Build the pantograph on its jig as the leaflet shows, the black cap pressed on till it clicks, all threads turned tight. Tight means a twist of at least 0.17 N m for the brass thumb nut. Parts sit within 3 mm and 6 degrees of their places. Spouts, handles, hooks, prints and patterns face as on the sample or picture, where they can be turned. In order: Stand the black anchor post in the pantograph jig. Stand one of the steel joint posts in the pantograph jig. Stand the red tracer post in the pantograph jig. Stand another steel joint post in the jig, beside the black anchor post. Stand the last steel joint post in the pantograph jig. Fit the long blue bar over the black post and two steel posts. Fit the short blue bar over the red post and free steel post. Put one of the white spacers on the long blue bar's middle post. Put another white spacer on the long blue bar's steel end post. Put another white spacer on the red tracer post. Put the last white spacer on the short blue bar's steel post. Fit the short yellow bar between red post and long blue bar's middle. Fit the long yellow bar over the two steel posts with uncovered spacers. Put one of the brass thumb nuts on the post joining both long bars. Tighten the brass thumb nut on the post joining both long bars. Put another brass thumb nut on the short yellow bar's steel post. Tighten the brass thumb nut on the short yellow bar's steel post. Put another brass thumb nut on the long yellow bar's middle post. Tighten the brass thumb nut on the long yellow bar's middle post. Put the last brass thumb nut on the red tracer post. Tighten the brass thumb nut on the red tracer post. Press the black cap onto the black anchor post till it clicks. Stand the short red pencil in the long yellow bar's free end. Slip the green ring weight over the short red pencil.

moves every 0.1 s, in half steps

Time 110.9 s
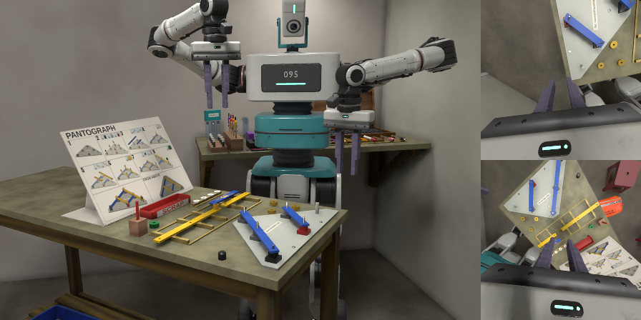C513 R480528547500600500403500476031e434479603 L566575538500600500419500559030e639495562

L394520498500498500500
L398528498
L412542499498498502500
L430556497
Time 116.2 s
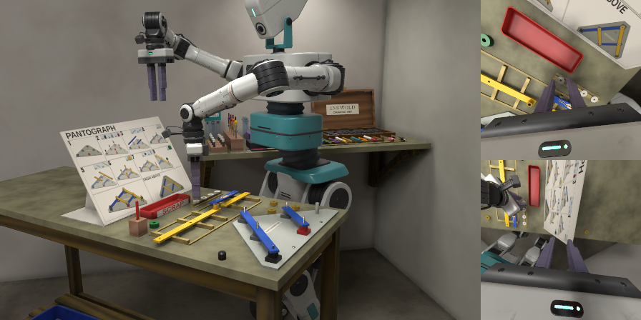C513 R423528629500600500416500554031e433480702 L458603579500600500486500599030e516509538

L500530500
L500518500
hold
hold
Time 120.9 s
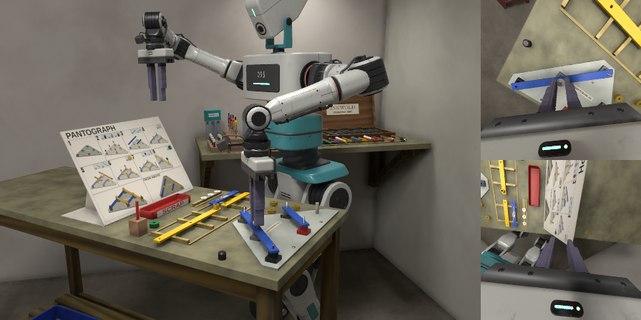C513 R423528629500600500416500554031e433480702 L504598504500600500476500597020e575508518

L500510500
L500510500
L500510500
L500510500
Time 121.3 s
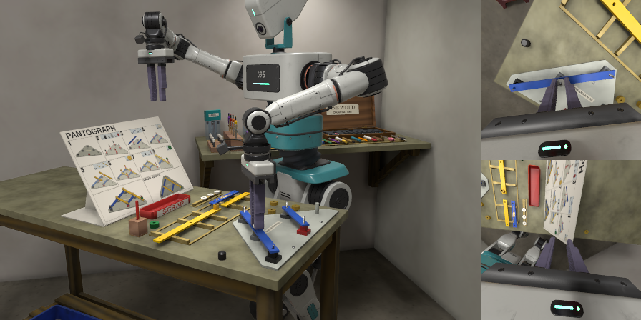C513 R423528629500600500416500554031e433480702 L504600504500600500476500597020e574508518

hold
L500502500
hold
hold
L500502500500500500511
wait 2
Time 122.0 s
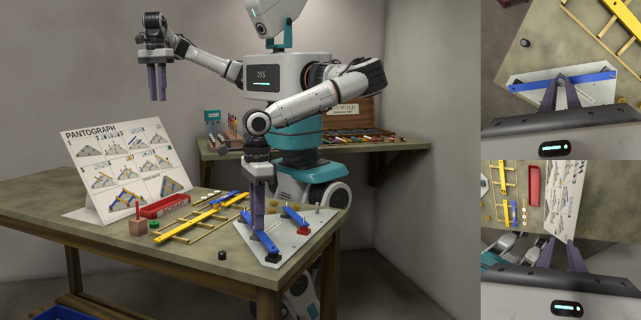C513 R423528629500600500416500554031e433480702 L504601504500600500476500597027e574509518

hold
hold
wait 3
L500484500
L498466504500498500500
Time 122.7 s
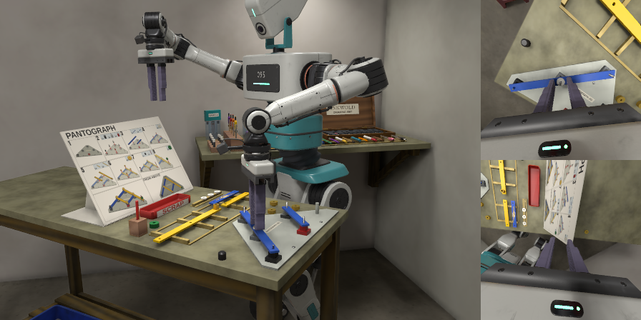C513 R423528629500600500416500554031e433480702 L504599504500600500476500597031e574508518

L484454529500492500500
L470456558500486500503e482480499
L460470581500482500500e470478500
L453486592500478500500
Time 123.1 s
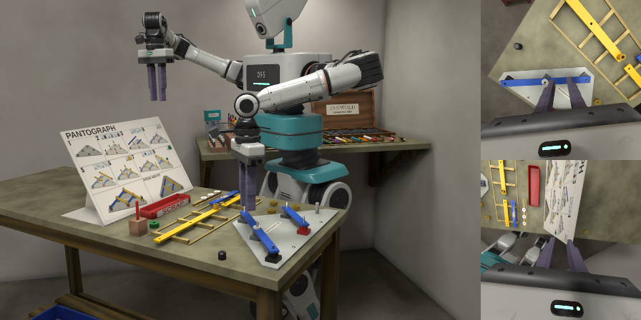C513 R423528629500600500416500554031e433480702 L499591516499600500467500594031e572504518

L451496598502476500500
L451498600502476500503
L451500600500476500500
L449500600500476500500
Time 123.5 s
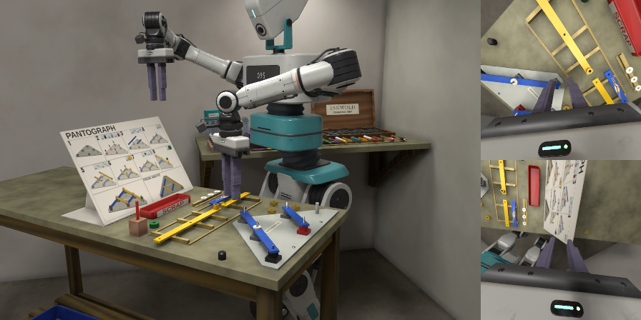C513 R423528629500600500416500554031e434480701 L487590540500600499449501586035e558503519

L451502600502476500500e419490516
L451500600502476500500e415490522
L451500600502476500503e416490528
L451500600502474502500e416498534
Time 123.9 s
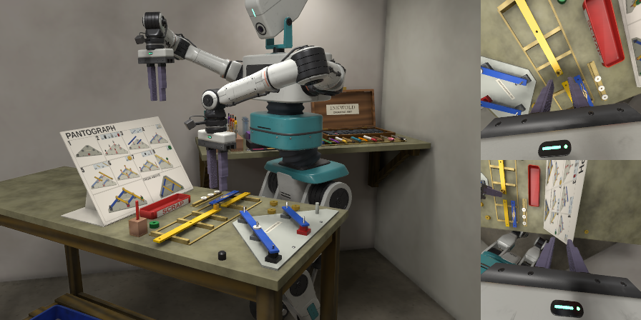C513 R423528629500600500416500554031e433480702 L476591562501600500434500575038e540501524

L451502598500474502500e417500540
L451508596500476500500
L455520590500478500500
L462532579502482502500
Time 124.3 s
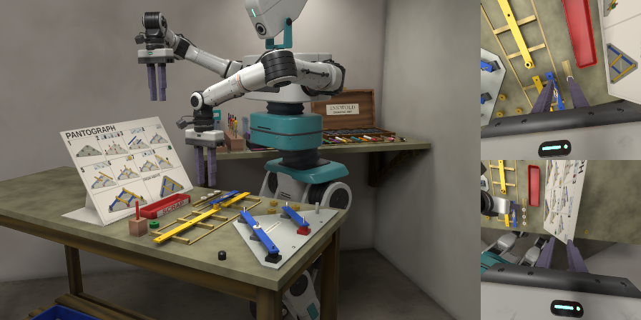C513 R423528629500600500416500554031e433480702 L466594583501600500422501563038e521502534

L476538550502488502500
L490536521
L496522506
L500508500
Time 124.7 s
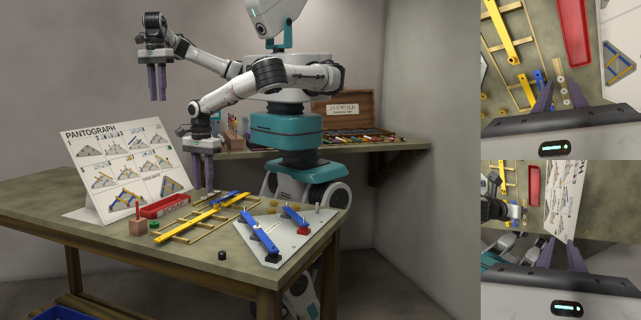C513 R423528629500600500416500554031e433480702 L464600587500600500420500560038e515506539

hold
hold
L500500500
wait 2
L500514500
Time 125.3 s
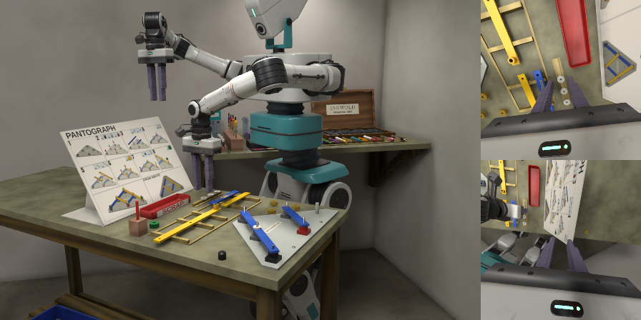C513 R423528629500600500416500554031e433480702 L464600587500600500420500560038e515507539

L500526500498498500500
L500532500
L500530500500500500500
L500518500
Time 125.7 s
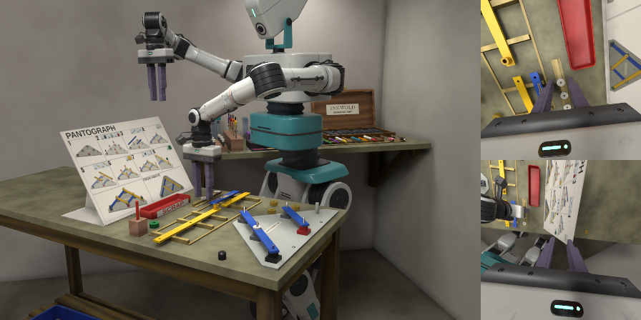C513 R423528629500600500416500554031e433480702 L464607587500600500419500559038e514510539

hold
hold
L500500500500500500462
hold
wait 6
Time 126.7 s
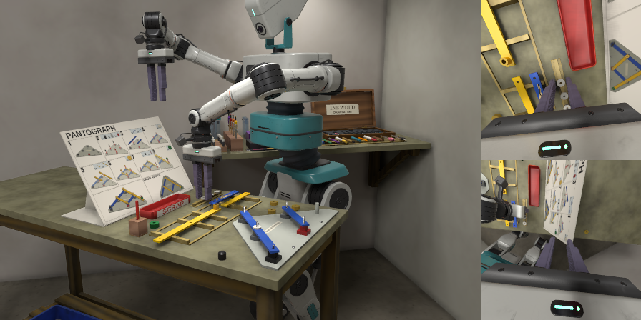C513 R423528629500600500416500554031e433480702 L464607587500600500419500559020e514510540

hold
hold
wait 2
L500482500
L502462498
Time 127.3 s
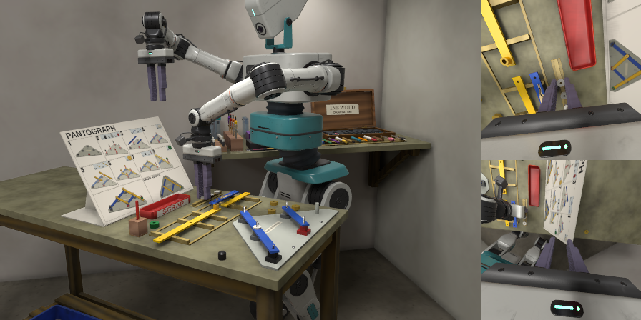C513 R423528629500600500416500554031e433480702 L464605587500600500419500559020e514510539

L509440485
L520426468500498500500
L536436445e559454459
L549456426500496498500
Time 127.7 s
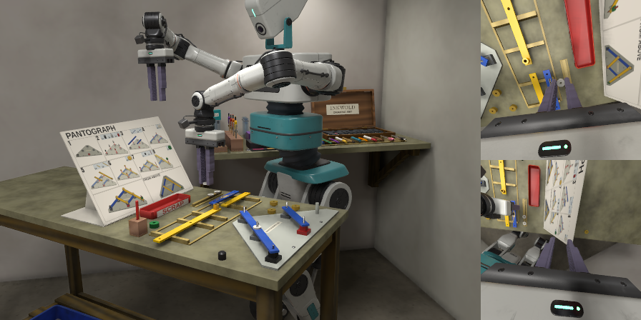C513 R423528629500600499416500554031e433480702 L468592580499600500419499558020e523501533

L556478414500496498500
L559490407500496498500
L559498407500494498500
L557500409
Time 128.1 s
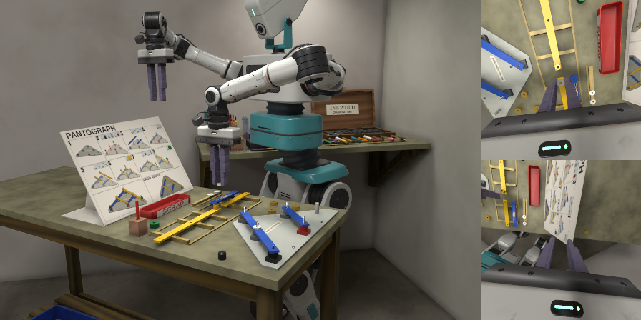C513 R423528629500600499416500554031e433480702 L479588563500600500417500556020e542500523

L557502409498496500500
L557504409498494500500e591504481
L554512416e579508488
L545518428500496498500e562510493
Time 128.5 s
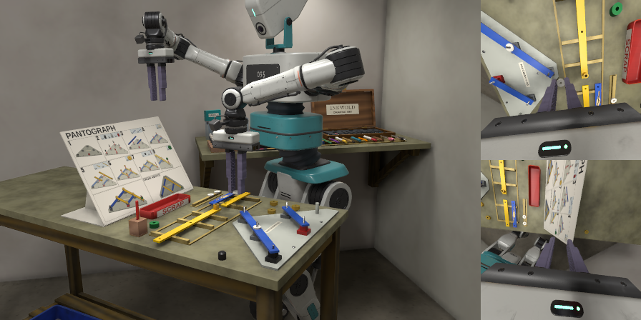C513 R423528629500600499416500554031e433479702 L493589541499600500415499553020e562502519

L529526456
L511528481
L504520496
hold
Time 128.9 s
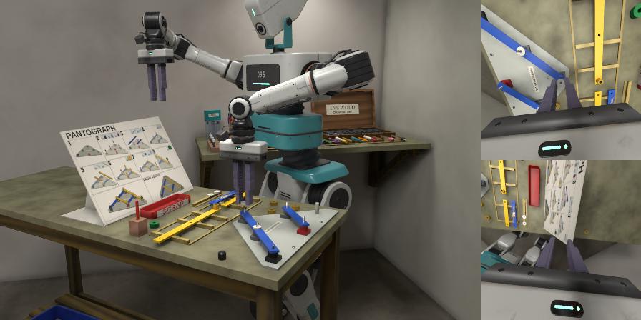C513 R423528629500600500416500554031e433480702 L497594535500600500414500552020e566504518

L500500500
hold
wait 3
L498502500
L498506500
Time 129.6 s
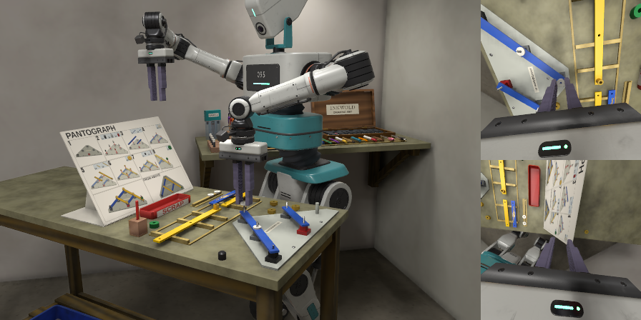C513 R423528629500600500416500554031e433480702 L497595535500600500414500552020e566504518

L498508500
L500510500
L500510500
L500510500
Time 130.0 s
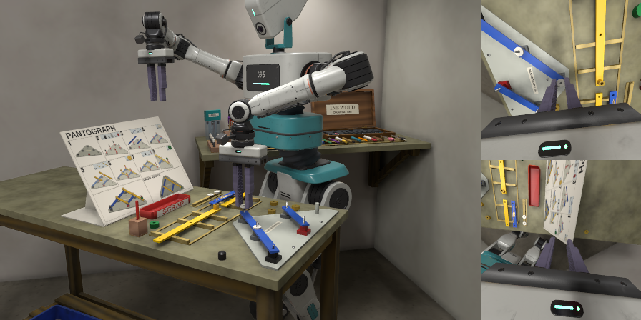C513 R423528629500600500416500554031e433480702 L496597535500600500414500552020e565505518

L500510500
L500510500
L500510500
L500510500
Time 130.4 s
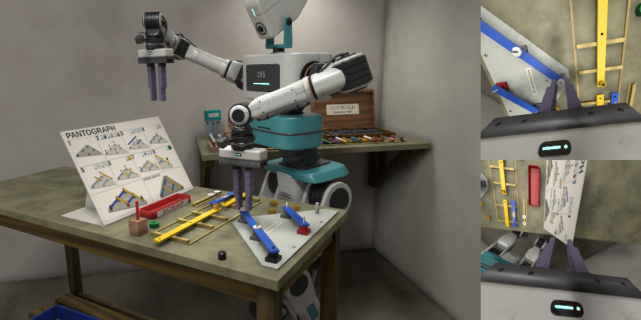C513 R423528629500600500416500554031e433480702 L496599535500600500414500552020e565506518

L500508500
L500508500
L500508500
hold
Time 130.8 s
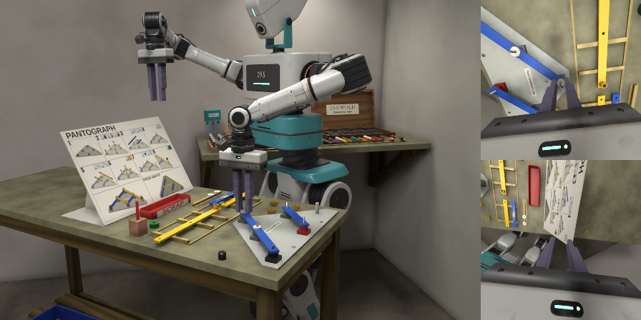C513 R423528629500600500416500554031e433480702 L496601535500600500414500552020e564506518

hold
L500502500500500500511
hold
hold
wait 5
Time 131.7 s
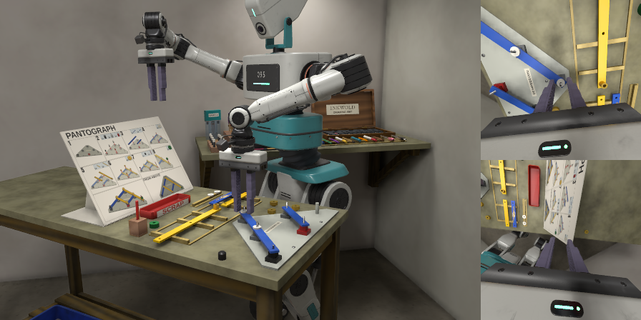C513 R423528629500600500416500554031e433480702 L496601535500600500414500552031e564506518

L500484500
L498466504
L486454529
L474456558500502500503
